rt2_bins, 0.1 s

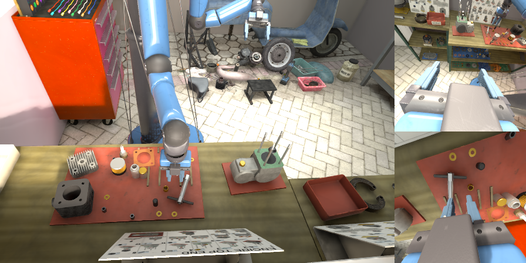R 379 -564 98, 0 1 -100, -90 -44 -1, 31. L 408 189 307, 33 -77 -54, -92 -39 0, 94. Base. Camera 587 -961 803, -24 65 -72, 90 43 8

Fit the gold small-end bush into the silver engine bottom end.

0 122 124 122 128 129 116 172 128 128 128 128 128 128 0 128 128 128
